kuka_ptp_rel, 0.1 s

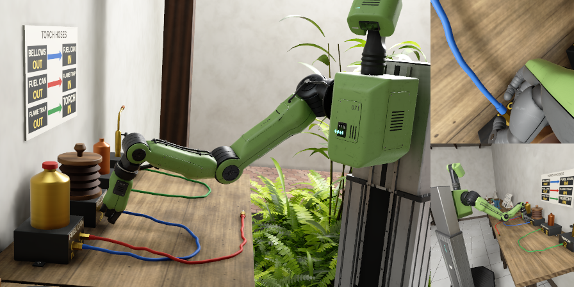R joints 41 22 66 -93 -76, 591 -443 38, -11 -78 -61, 50 49 -71, 17, tips 17 25 106, 17 70 107, 6 43 74, -10 40 66. Torso joints 667. Base. Camera 1267 889 558, -60 -77 -21, -79 60 6

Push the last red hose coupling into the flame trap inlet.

PTP_REL {A1 -1.34, A2 0.24, A3 2.99, A4 -0.27, A5 3.85}
